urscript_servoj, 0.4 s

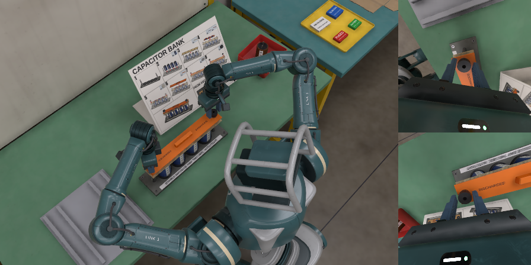R joints 133 36 -110 104 -55 90 65, 401 -143 143, -1 0 -100, 7 100 0, 36. L joints 124 42 -98 106 -62 98 -54, 399 167 140, -1 2 -100, 88 -47 -1, 37. Torso joints 244. Base. Camera -193 475 1394, 39 -35 -85, -69 -72 -1
servoj([2.3230, 0.6366, -1.9212, 1.8172, -0.9628, 1.5710, 1.1371]) # right
rq_move(171) # right
servoj([2.1587, 0.7345, -1.7151, 1.8501, -1.0848, 1.7135, -0.9457]) # left
rq_move(170) # left
set_torso([0.244])
set_base([0.000, 0.000, 0.0000])

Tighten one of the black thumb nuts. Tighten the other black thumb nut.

servoj([2.1990, 0.6625, -1.7652, 1.8196, -1.0417, 1.6600, 0.2388]) # right
servoj([2.2575, 0.7178, -1.8408, 1.8519, -1.0355, 1.6438, -0.0264]) # left
set_base([0.000, 0.000, -0.0001])
